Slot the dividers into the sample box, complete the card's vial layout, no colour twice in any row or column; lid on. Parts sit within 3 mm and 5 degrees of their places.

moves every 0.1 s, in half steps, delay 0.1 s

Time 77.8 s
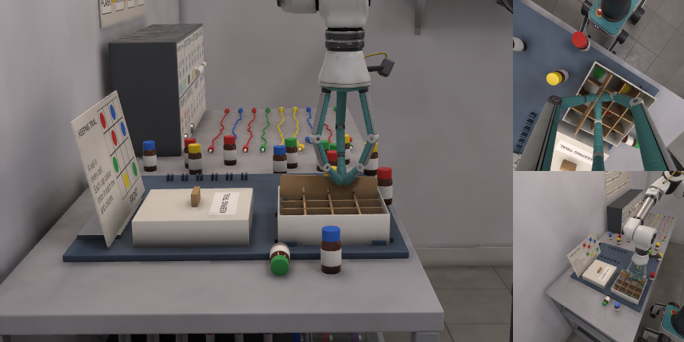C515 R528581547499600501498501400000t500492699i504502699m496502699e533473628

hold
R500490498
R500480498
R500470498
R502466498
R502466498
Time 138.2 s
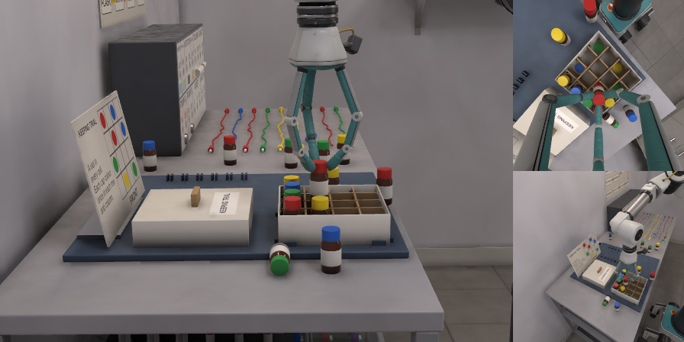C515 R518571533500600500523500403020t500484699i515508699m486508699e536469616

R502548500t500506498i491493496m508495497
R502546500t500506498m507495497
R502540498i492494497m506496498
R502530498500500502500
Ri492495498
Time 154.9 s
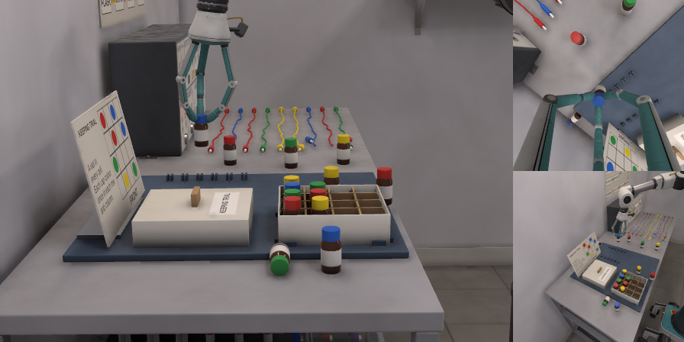C515 R470568622486599501522504403019t500485699i513508699m485509699e547480678

R624498405i482488493e511470498
R625498403499500496500e505470489
R623496403e498468475
R618498398
R613498393
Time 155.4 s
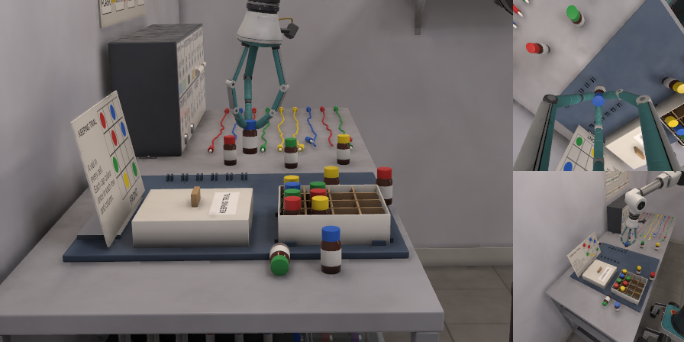C515 R494568604487599501522504402019t500485699i513508699m485509699e548473677

R604498384
R594498378
R577498368
R562498362
R546498361498500498500e463492383
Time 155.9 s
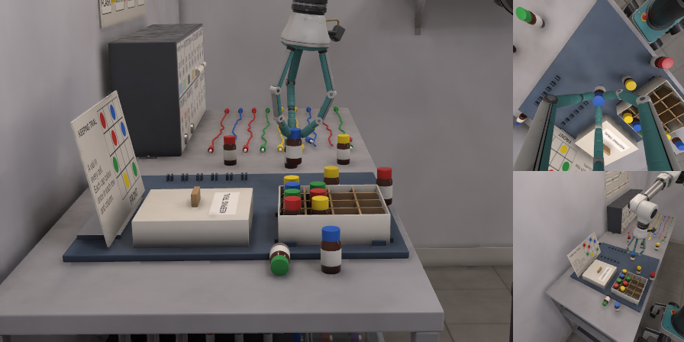C515 R513568581488599501522504402019t500485699i513508699m485509699e543468663

R533498366e469496386
R523500380
R519500400
R512504429
R508508455
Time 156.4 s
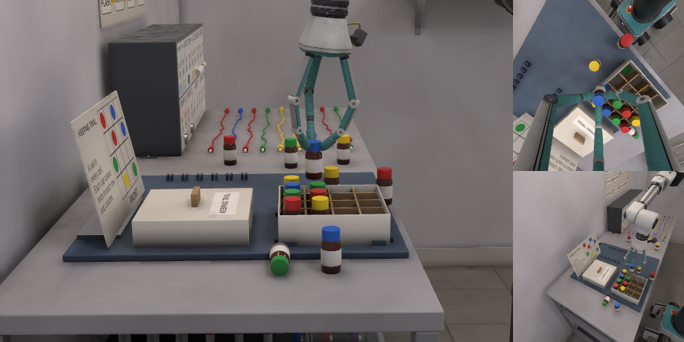C515 R518568557489599501522504402019t500485699i513508699m485509699e537466641

R506506475
hold
R503500495i482488492m519487492
hold
hold
hold
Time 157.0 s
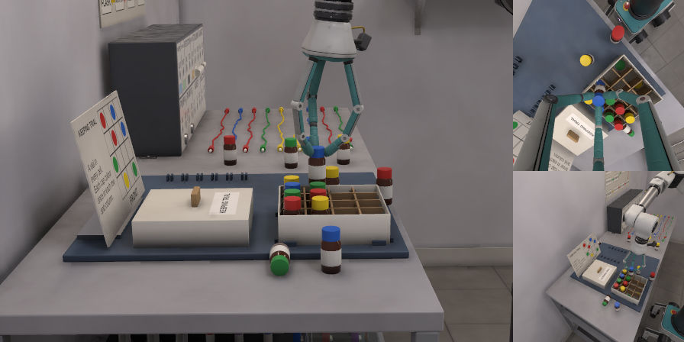C515 R519569553489599501522503402019t500485699i513508699m485509699e536467636

hold
R500500498
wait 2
R500508500t500512496i485490494m515489494
R500520500t500510497i488492495m513490495
R500534500t500509498i490493496m511491496
R502544500t500508498i491493496m510492496
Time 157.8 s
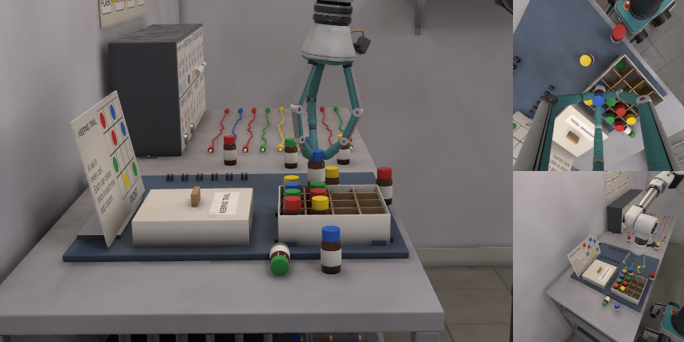C515 R519571553489599501522503402020t500485699i513508699m485509699e536468636

R502548500t500508498i492494497m509493497
R502546498t500506498i494496498m507495497
R502538498i495496498
R502530498
R502518498m506495498
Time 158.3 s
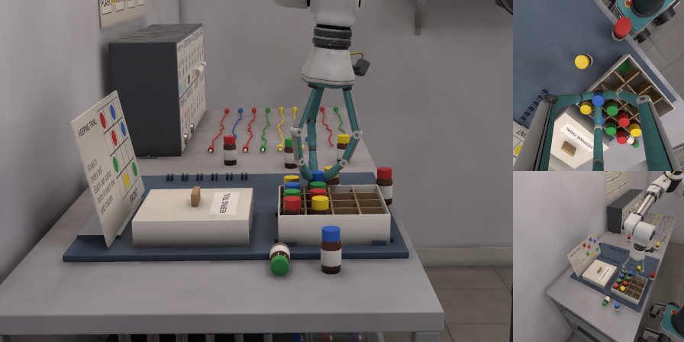C515 R519580553489599501522503402021t500484699i514508699m484508699e534473634

Rt500505499i496497499m505496499
hold
Rm506496498
Rt500506499i495496498
Rt500506498i494495497m507495497
Rt500505498i495496498m506496498
R500502498t500502500i499499500m502499500
Rt500499500i501500500m499500500
Rt500498500i501501500m499501500
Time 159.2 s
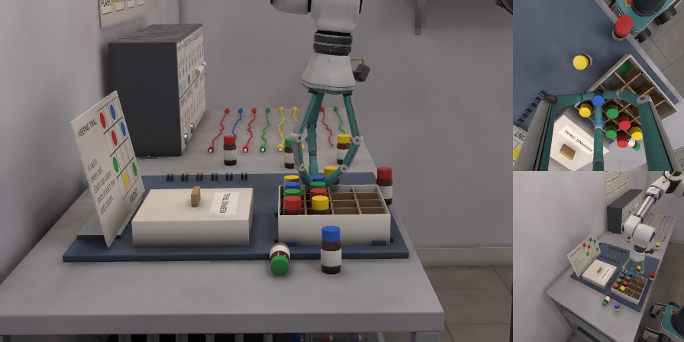C515 R519582553489599501522503402021t500484699i514508699m484509699e533474634

R502498498t500498500i502501500m498501500
R502482502t500497500i502501500m498501500
R502466511t500494500i505503500m495503500
R499456539t500491500i507505500m493504500
R496456571500500498500i506504500m495503500
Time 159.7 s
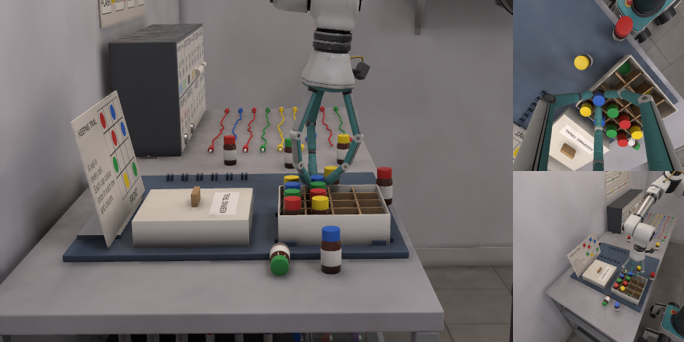C515 R519580554489599501522503402029t500479699i518510699m481511699e534473635

R492466605501500496500
R491478627501500494500
R491490637499500494500e539500632
R490494641499500494500e546508632
R493496640499500494500e552510629
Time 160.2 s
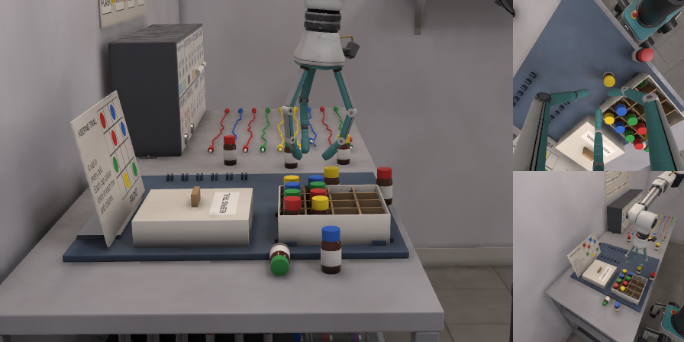C515 R517575573491600500522503402042t500472699i524514699m476514699e539470655

R492498642501500494500
R492498642501500494500
R492500642501500494500
R490498641501500494500
R490498641501500494500
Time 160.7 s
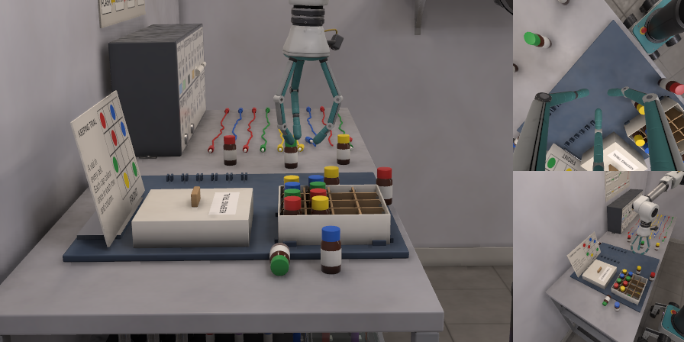C515 R515574602495600500522501403042t500472699i524514699m476514699e551473680

R490498641501500494500
R491498639501500494500e577526583
R492500634
R493504621501500496500
R495510601
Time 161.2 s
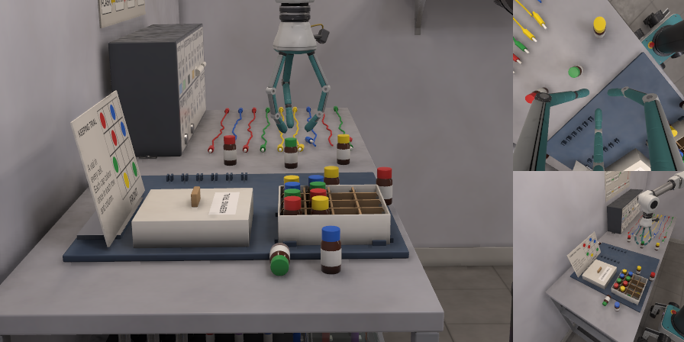C515 R513575630499600499522500403042t500472699i524514699m476514699e566479699

R496518581
R498522553502500498500
R499522531
R501516513
hold
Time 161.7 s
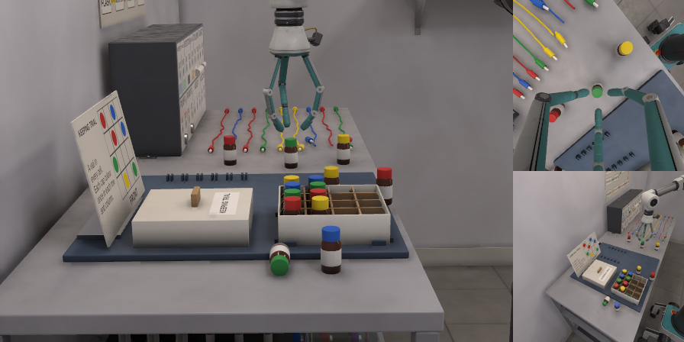C515 R512578646500600500522500403042t500472699i524514699m476514699e574483706

hold
hold
hold
R501508496t500505500i496498500m504498500
R501518496
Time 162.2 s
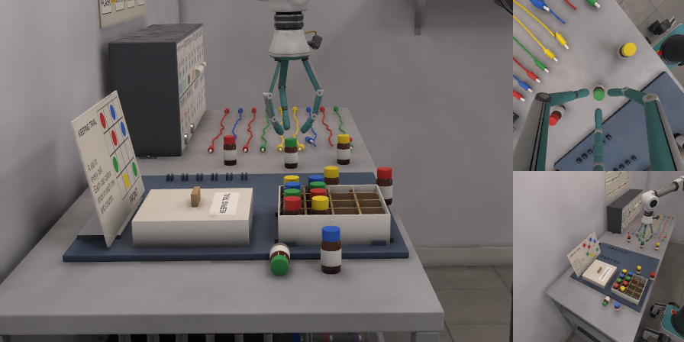C515 R512579646500600500522500403042t500472699i524514699m476514699e574484706

R501526496t500505500
R500528498t500505500i497498500m504498500
R502526498t500505500i497498500e499524506
R502520498t500505500i497498500m504498500e500530508
R502512498t500505500i497498500m504498500e501526506
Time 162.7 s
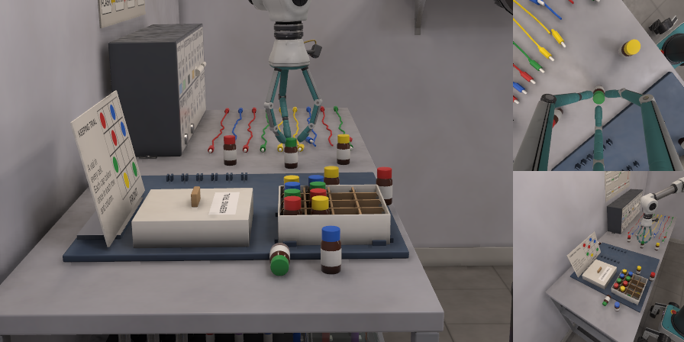C515 R512585646500600500522500403027t500481699i518510699m482510699e572486706

Rt500505500i497498500e501518504
Rt500501500i497498500m503498500
Rt500503499i497498499m503498499
Rt500507497i492495497m508495497
Rt500511496i487493495m513493495
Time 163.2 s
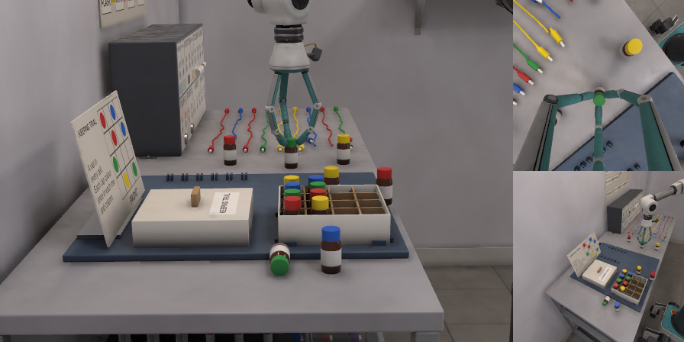C515 R512586646500600500522500403022t500484700i516509699m485509699e572489707

hold
Rt500509497
R503496497t500511497i486491495m514491495
R503480497t500514495i481489492m519489492
R502458492t500515495m520488492
R502430482i480489492
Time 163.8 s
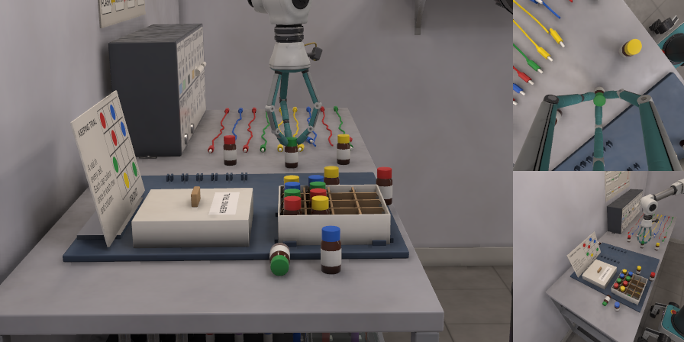C515 R512585646500600500522500403019t500486699i515509699m485509699e572489707

R506412466e502466492
R509408445e490458481
R511412425e476456470
R514426396e459454456
R518440377e446456442
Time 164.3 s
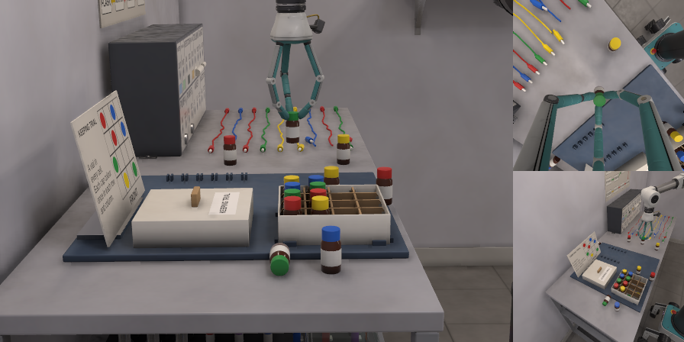C515 R513569637500600500522500402019t500486699i515509699m485509699e571482704

R520456359e433460427
R520470351e427466417
R521482345e425466407
R522490343
R522494343
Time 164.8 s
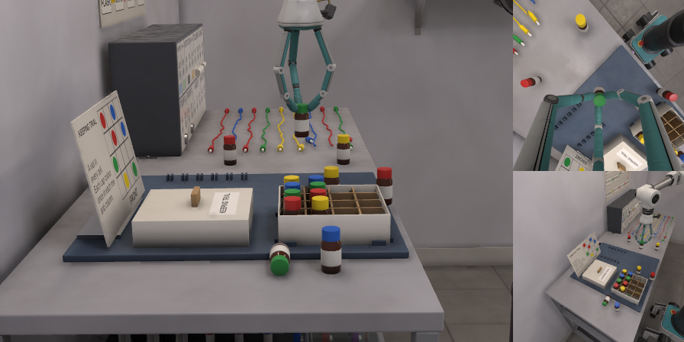C515 R517562610500600501522501403019t500486699i515509699m485509699e558473689

R522496343
R521498345
R522498343t500514495i481488492m521489492
R522498343
R524498343
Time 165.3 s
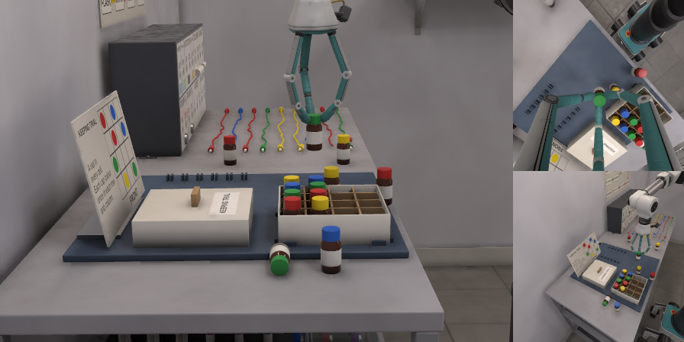C515 R520562580500600501522501403019t500486698i515509699m486509699e544469665

R523498345e463496364
R523498345e472498364
R522498343e479502360
R521500345e486508357
R520504349
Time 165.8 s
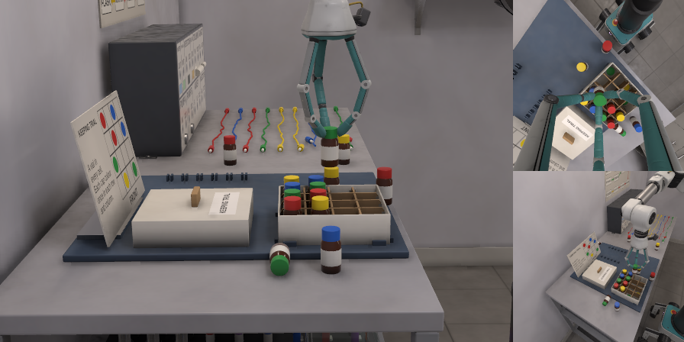C515 R524562549501600501522501402019t500486698i515509699m486509699e536468637

R520510361
R519522383
R515534409i480489492
R509538443
R505534468
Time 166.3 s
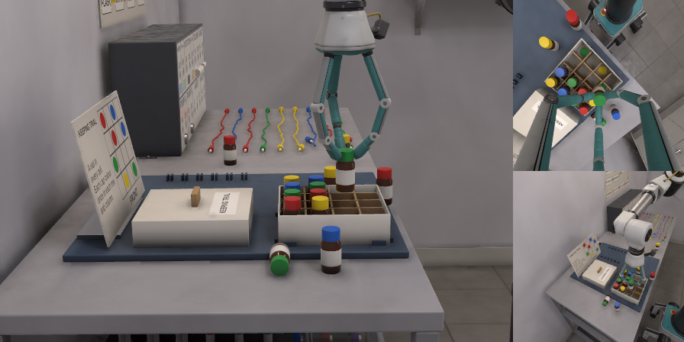C515 R527566525501600501522501403019t500486698i515509699m486509699e535471612

R503522486
hold
hold
R502500500
hold
hold
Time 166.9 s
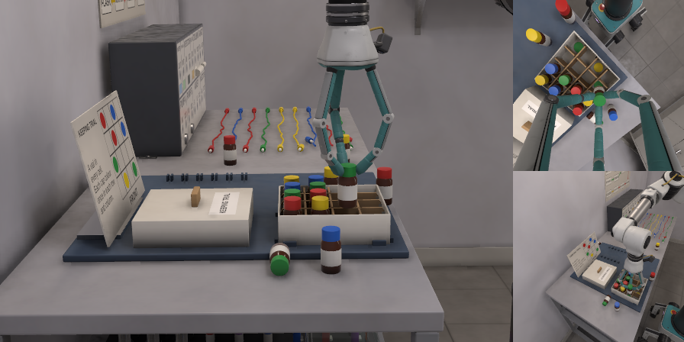C515 R527570522500600500522500403019t500486698i515509699m486509699e535474608

hold
R502508502t500512496i481491493m518490492
R502518502t500509497i484493494m515492494
R502534502t500508498i486494495m513493495
R502542502t500507499i488494496m512494496
R502548500t500506498i489494496m511494496
R502546500t500506498i490495496m511495496
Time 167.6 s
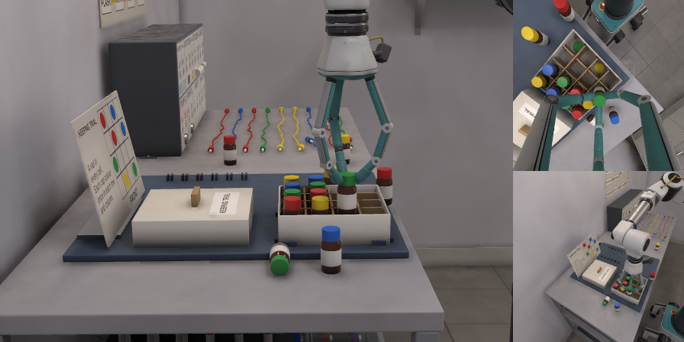C515 R527574523500600500522500402020t500486699i515509699m485509699e534476608

R502540498i491495497m510496497
R502530498t500505499i491496497
R502518498
Rm509496497
hold
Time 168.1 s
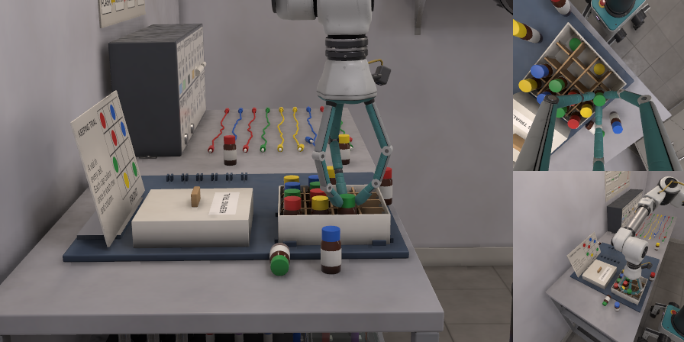C515 R527581523500600500522500403020t500485699i515509699m485509699e533480607

hold
R502500498t500504499i494497498m507497498
Rt500501499i498499499m502499499
Rt500499500i501500500m499500500
R502496500t500498500i501501500m499501500
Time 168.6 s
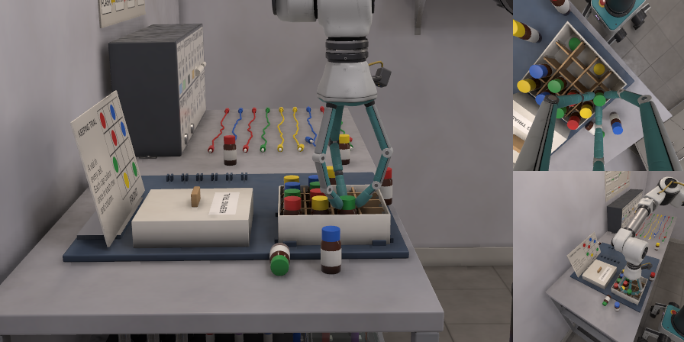C515 R527582523500600500522500403021t500485699i516510699m485509699e533480607

R500480502t500498500i501501500m499501500
R496460507500498500500t500497500i502501500m498501500
R480444526502496502500t500493500i505503500m495503500
R462438551505490507500t500493500m496502500
R441450579511482513500i503501500
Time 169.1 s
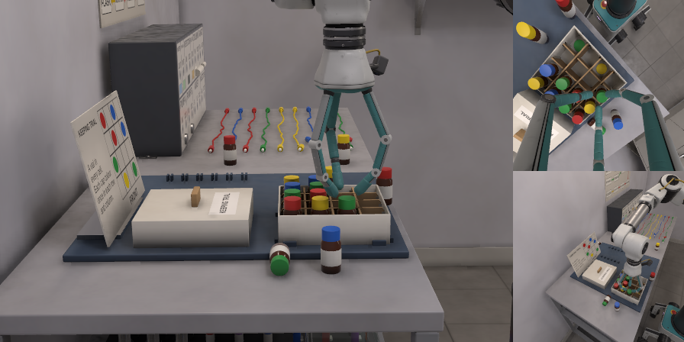C515 R526576525500600501524501403032t500479699i520512699m481512699e534478609

R428464598516474520500i500499500
R419480611521468523500
R416490616523466526500
R414496616523464526500
R414498618522464528500
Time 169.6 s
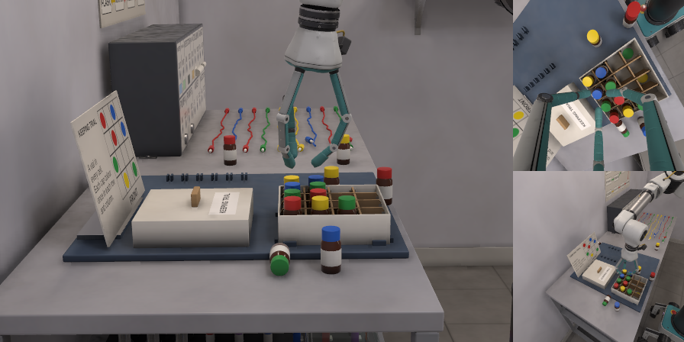C515 R510571546485598510540515410035t500476699i521512699m479512699e535470620

R414498618522462528500
R414498618524464528500
R415500618524464528500
R415502618524464528500e517476561
R415500618522462528500e518480566
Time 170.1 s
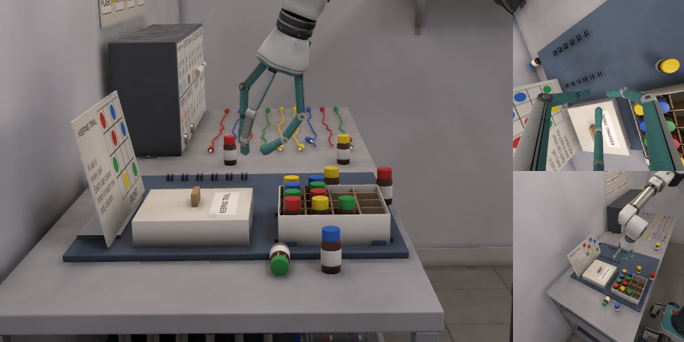C515 R491571570464591518556537426035t500476699i521512699m479512699e537465632

R414500618523462526500e518484566
R412500617523464526500e517490568
R408500614522464528500e515500569
R403502609522464528500e508524580
R397502601522464528500e502546589
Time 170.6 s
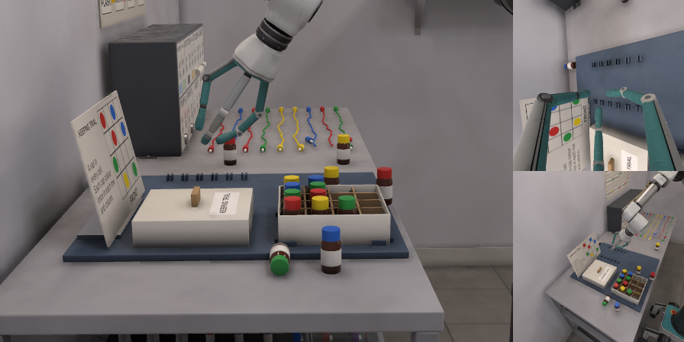C515 R471571593443580519564557448035t500476699i521512699m479512699e541461646

R388504593524464528500e498562588
R380502583524464528500e497572584
R373502571524464528500e496572569
R367504560522464528500e492566545
R368512548522464528500e487558522
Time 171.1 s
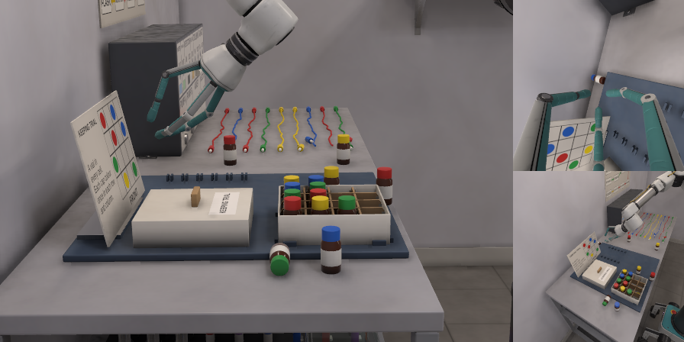C515 R447571610426566514561575474035t500476699i521512699m479512699e541472662

R373522536520466527500e482560506
R389542526517470522500e477576501
R407562520514476518500e476596505
R433572513509484512500
R459576509506490510500
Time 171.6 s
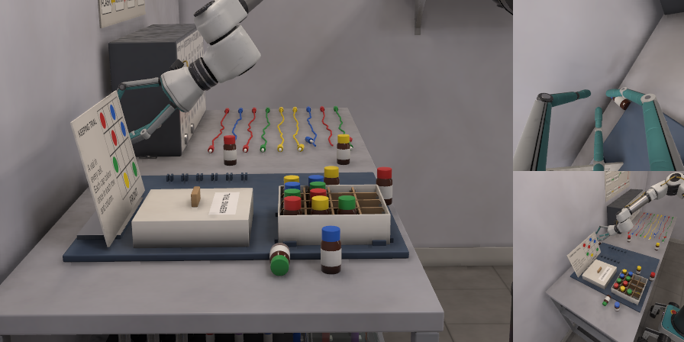C515 R423577617415553504553585496035t500476699i521512699m479512699e538485665

R479562503
R492546498
R498526498
R501512496500500500500
R502504498
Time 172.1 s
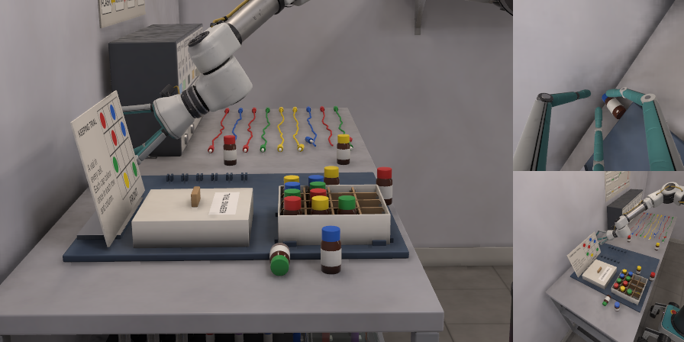C515 R418588618413550502550587499035t500476699i521512699m479512699e535497664

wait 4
R502496498
hold
hold
R492504498
R484514500
R478522499e490522479
